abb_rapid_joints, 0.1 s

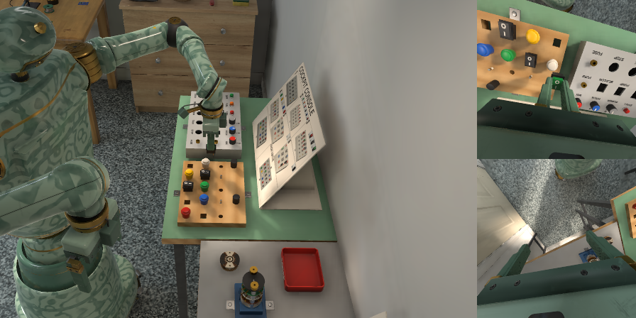R joints 148 59 -120 111 -102 115 -172, 424 -308 259, 0 0 -100, 0 100 0, 110. L joints 106 57 -101 112 123 -101 102, 460 272 85, 0 1 -100, -28 96 1, 18. Torso joints 297. Base. Camera 763 -707 969, -16 72 -68, 96 26 5
T_ROB_R: MoveAbsJ [147.8,59.0,-120.4,110.6,-102.0,115.5,-172.4], vmax, fine, tool0;
T_ROB_R: g_MoveTo 110.0;
T_ROB_L: MoveAbsJ [106.1,56.7,-101.4,111.7,122.7,-101.1,102.2], vmax, fine, tool0;
T_ROB_L: g_MoveTo 17.6;
Set_torso [297.3];
Set_base [0.0,0.0,0.0];

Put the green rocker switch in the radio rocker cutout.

T_ROB_L: MoveAbsJ [105.9,65.3,-100.9,112.5,123.1,-102.9,95.2], vmax, fine, tool0;
T_ROB_L: g_MoveTo 0.0;
Set_base [-0.1,0.0,0.0];
